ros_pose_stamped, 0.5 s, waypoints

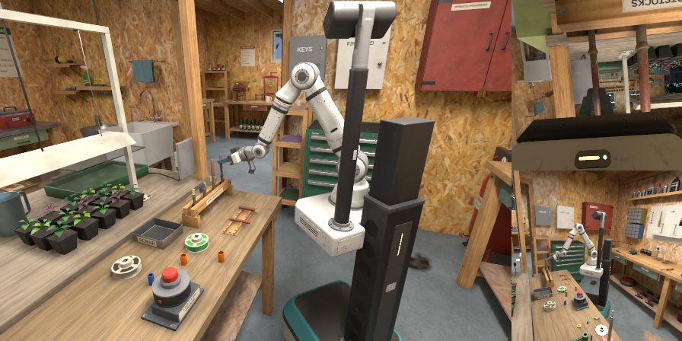R 500 427 980, 64 69 -35, -73 68 0, 10. Base. Camera -723 744 1401, 87 -36 -35, -38 -92 -1
pose: {position: {x: 0.5005, y: 0.4267, z: 0.9803}, orientation: {x: -0.328, y: 0.753, z: 0.228, w: 0.523}}
gripper: {position: 0.0104}
base: {forward: 0.0000, left: 0.0000, turn_left: 0.000}

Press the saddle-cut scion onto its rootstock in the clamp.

pose: {position: {x: 0.5005, y: 0.4266, z: 0.9684}, orientation: {x: -0.327, y: 0.755, z: 0.228, w: 0.521}}
gripper: {position: 0.0000}
